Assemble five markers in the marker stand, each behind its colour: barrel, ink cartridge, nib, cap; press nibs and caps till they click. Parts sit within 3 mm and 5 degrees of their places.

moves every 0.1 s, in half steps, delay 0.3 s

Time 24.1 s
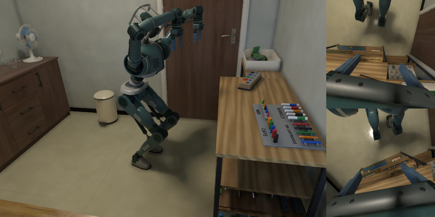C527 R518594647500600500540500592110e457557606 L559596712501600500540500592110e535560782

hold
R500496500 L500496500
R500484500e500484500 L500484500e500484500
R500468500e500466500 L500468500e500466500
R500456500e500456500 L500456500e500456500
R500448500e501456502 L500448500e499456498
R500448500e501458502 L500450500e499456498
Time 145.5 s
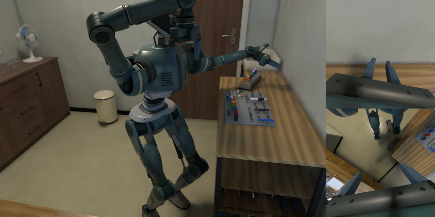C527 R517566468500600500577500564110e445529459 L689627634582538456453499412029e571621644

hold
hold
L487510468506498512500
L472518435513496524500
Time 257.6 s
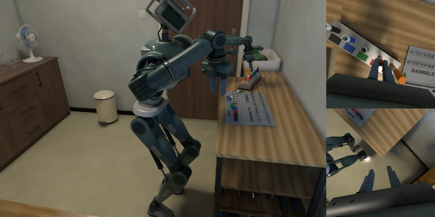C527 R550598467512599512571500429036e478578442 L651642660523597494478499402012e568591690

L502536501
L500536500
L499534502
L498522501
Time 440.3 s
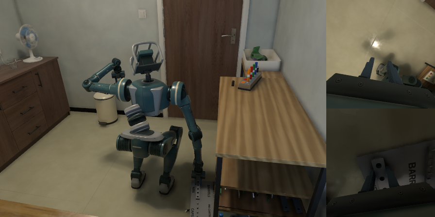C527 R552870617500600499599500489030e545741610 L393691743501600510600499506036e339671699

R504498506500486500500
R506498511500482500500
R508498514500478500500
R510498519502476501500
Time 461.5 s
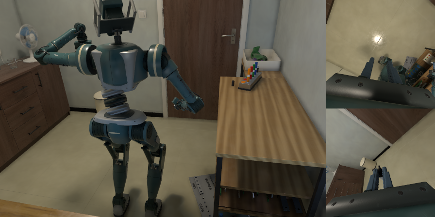C527 R513705670479538590576564491012e538652555 L359608663500600510599499512036e306588616

R524408528541514496500
R525404522541514496500
R527402514543514497500
R526398511542516499500
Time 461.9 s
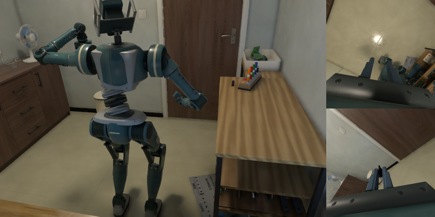C527 R518688679489513599578563501012e542649559 L359608663500600510599499512036e306588616

R514394522536514498500e482516512
R504392535527512494500
R498396539518512493500
R500402535511514494500
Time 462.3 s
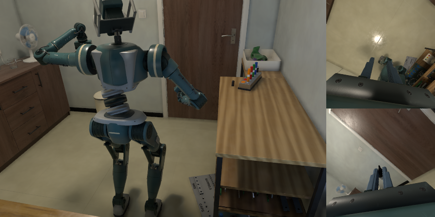C527 R524667682499482598580559512012e542650560 L359608663500600510599499512036e306588616

R502410529506516492500
R505420524502516490500
R507432518498516490500
R508440512496518489500e450522524
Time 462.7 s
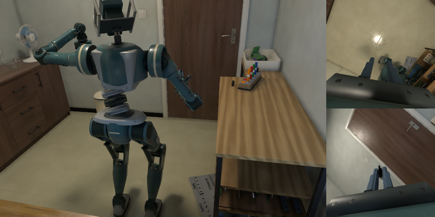C527 R524644690508467594583554512012e535655565 L359608663500600510599499512036e306588616

R509446509492518488500e505496524
R512454508488518488500e548476526
R511466505482516486500e563466521
R513474501481516485500e563460521
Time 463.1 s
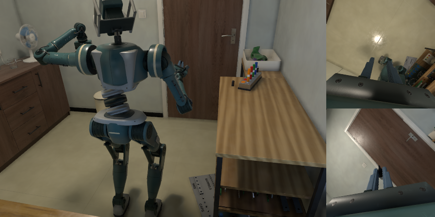C527 R526627695518467593588547499012e524661571 L358608663500600510599499512036e306588616

R514480498479516484500e555460518
R516484494476516485500
R515490491474514484500
R514494489474514484500
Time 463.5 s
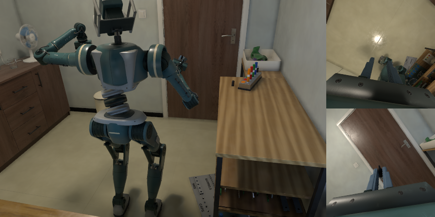C527 R528620695526475593591538485012e534655575 L358608663500600510599499512036e306588616

R515498485474512484500
R514500482475510487500
R514504484477510488500
R514502484479510488500
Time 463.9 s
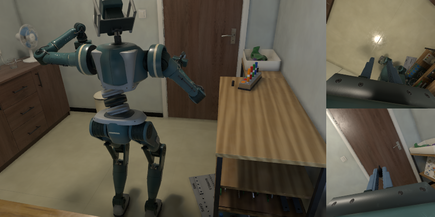C527 R532618694534489593592523469012e543647578 L359608663500600510599499512036e306588616

R511504485481508489500
R509504484483506490500
hold
R503500497496500498500
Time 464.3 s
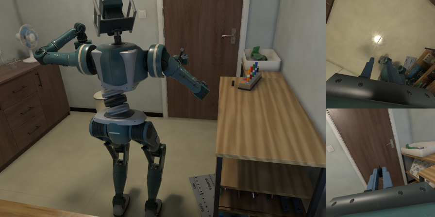C527 R535618690541501591591507459012e549642579 L359608663500600510599499512036e306588616

hold
hold
hold
Re512484503
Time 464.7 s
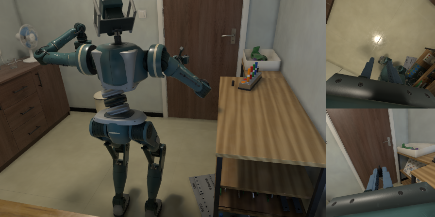C527 R536619688543507590590500457012e551640579 L358608663500600510599499512036e306588616

R497500501e529460509
Re537444510
Re535442509
Re531444509
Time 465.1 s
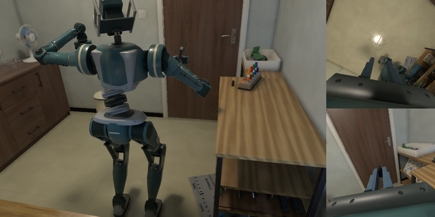C527 R536619688543507590590500457012e554636579 L358608663500600510599499512036e306588616

Re526446511
Re521450512
Re519450511
Re515454511
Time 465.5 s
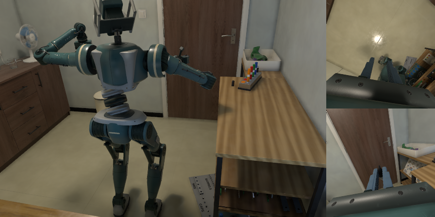C527 R536619688543507590590500457012e559627581 L359608663500600510599499512036e306588616

Re513456510
hold
R502500501
hold
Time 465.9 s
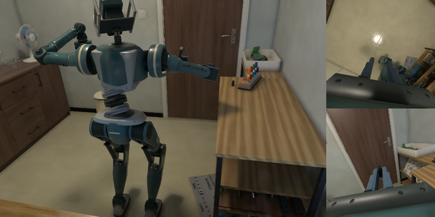C527 R536619688543507590590500457012e563616583 L359608663500600510599499512036e306588616

hold
hold
B502500500
B507501499
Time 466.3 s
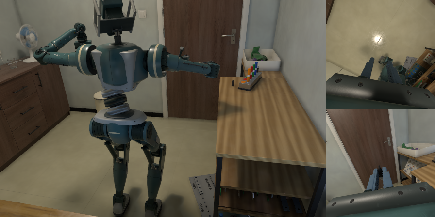C527 R536619688543507590590500457012e564613584 L359608663500600510599499512036e306588616

R500500500 B516502496
B526503494
B535503493
B543504491
B550505489
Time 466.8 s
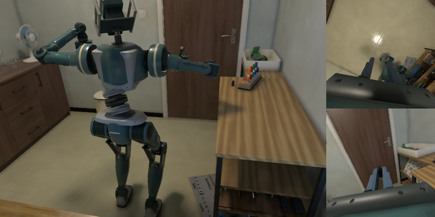C527 R537619691544507590590500456012e565613589 L360608668500600510599499511036e308588623

B556506488
B561506487
R500502500500502500500 B565506486
B567507485
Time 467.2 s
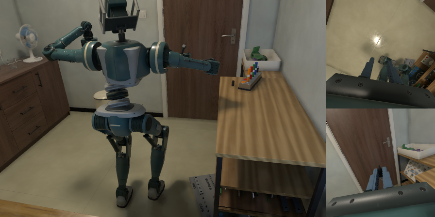C527 R543619705546507589589500454012e568613600 L364608686500600510600499509036e311588641

B569507485
B569507485
B568506486
B565506486
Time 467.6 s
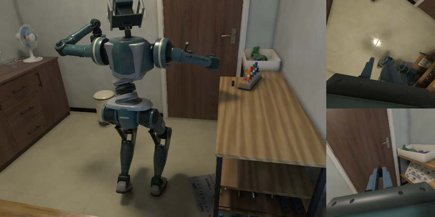C527 R553619731551507586586500449012e574613629 L375608721501600510600499504036e320588682

R500498500 B562506487
B557506488
B551505489
B543504490
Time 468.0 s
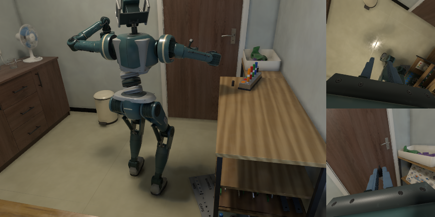C527 R563619752554507584584500446012e579613646 L384608748501600509600499500036e327588707

B535504492
B527503494
B518502496
B509501498
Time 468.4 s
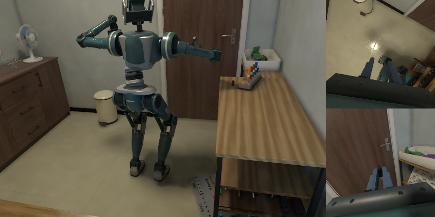C527 R573619770557507582582500443012e585613663 L394608773501600509600499497036e335588733

B504500496
B506499489
B513499478
B521499468
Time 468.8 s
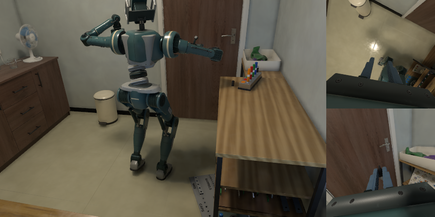C527 R576619777558507581582500442012e587613670 L397608782501600509600499495036e338588743

B527498458
B532497449
B536496441
B540496434
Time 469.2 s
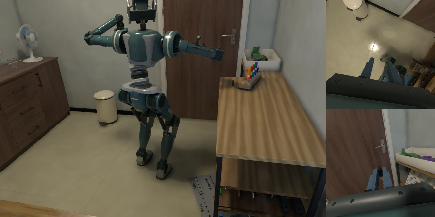C527 R586619773564507577577500436012e590613665 L408608791502600509599499488036e349588761

B544495428
B546495424
B548494422
B548494420
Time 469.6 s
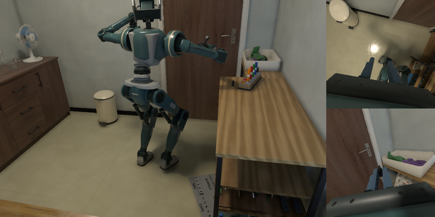C527 R611619761577507564564500423012e594613654 L439608812504600509595499470036e376588795

B548494420
B548494422
B546494425
B543495429
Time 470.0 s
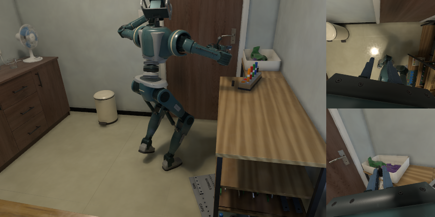C527 R635619743588507547547500412012e596613643 L477608828506600508587499451036e407588821

B540496434
B536496441
B531497449
B526498457
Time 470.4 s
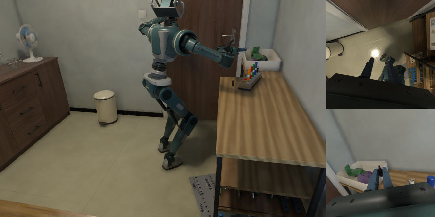C527 R656619718596507525526500403012e596613629 L522608836507600506574499432036e452588845

B520499467
B513499478
B507499488
hold
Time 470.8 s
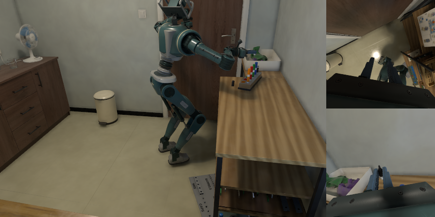C527 R668619697599507510510500400012e594613619 L554608835508600505562499422036e486588855

hold
hold
hold
hold
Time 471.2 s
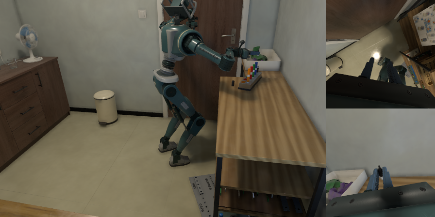C527 R670619691600507505505500400012e593613616 L563608834508600505558499419036e496588857

E498500
E485499
E460496
E428493
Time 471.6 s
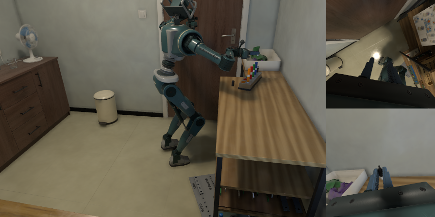C527 R670619691600507505505500400012e593613616 L562608834508600505559499419036e496588857

E396489
E371487
E354485
E348485
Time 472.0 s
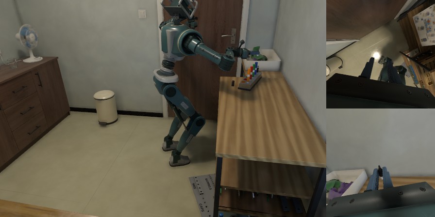C527 R670619691600507505505500400012e593613616 L562608834508600505559499419036e496588857

E352485
E367487
E392489
E424492
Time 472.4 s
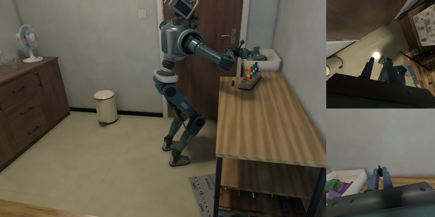C527 R670619691600507505505500400012e593613616 L562608834508600505559499419036e496588857

hold
hold
hold
hold
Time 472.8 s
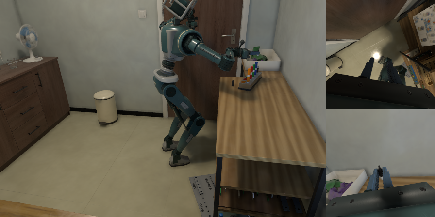C527 R670619691600507505505500400012e593613616 L562608834508600505559499419036e496588857

hold
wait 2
R479508506500498500500
R457516510
R443522514500496500500
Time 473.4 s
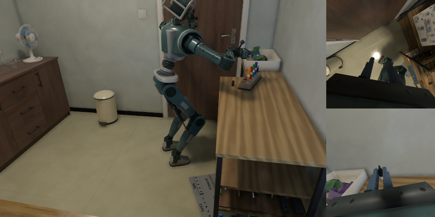C527 R670619691600507505505500400012e593613616 L562608834508600505559499419036e496588857

R439526515
R440532513500498500500
R448534510500498500500
R461536505
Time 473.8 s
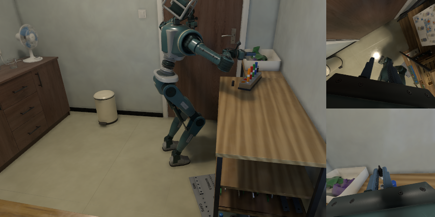C527 R662622693600507507507500400012e592615616 L562608834508600505559499419036e496588857

R473534502
R486522501
hold
hold
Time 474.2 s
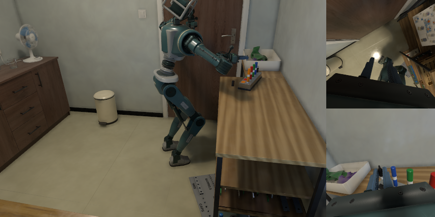C527 R651629695599507509509500400012e589619616 L562608834508600505559499419036e496588857

R500500500
R504500500
R527502502502498499500
R552504506
R569506507
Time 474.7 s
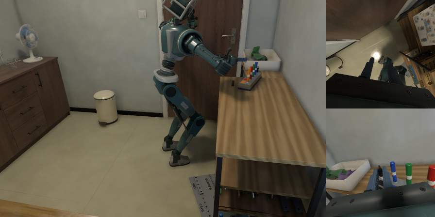C527 R649632695599507508509500400012e589620616 L562608834508600505559499419036e496588857

R575508510
R572512508
R564514505
R551518504e517498517
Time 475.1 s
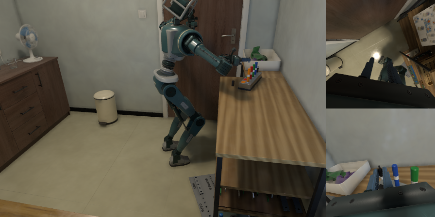C527 R661633696599506509509500400012e592620619 L562608834508600505559499419036e496588857

R536518503e511500513
R519512503
R504506500
hold
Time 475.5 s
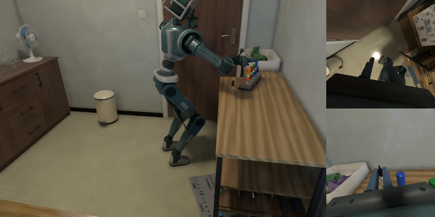C527 R674636698599506509509500400012e595621623 L562608834508600505559499419036e496588857

hold
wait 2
R500508500
R500516500498500501500
R500520500
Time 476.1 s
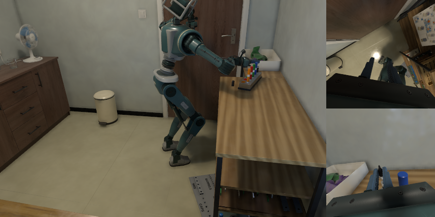C527 R675637698599507509509500400012e595621623 L562608834508600505559499419036e496588857

R500520500
R500514500
R500506500
hold
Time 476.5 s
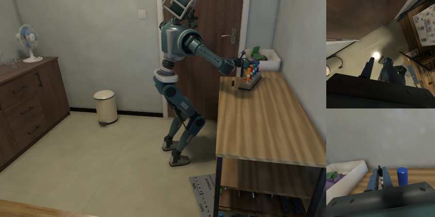C527 R675640698599507509509500400012e595622623 L562608834508600505559499419036e496588857

hold
R500502500
R500504500
hold
hold
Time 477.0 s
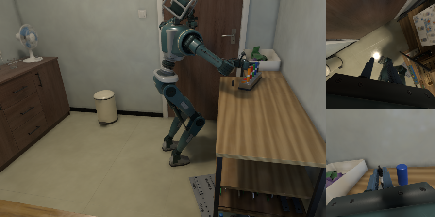C527 R675642698599507509509500400012e595623623 L562608834508600505559499419036e496588857

R500502500500500500518
hold
hold
hold
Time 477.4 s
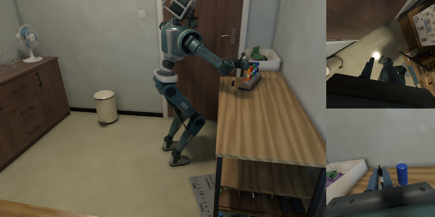C527 R675642698599507509510500400013e595623624 L562608834508600505559499419036e496588857

hold
hold
R471486496
R444468494
R447436495
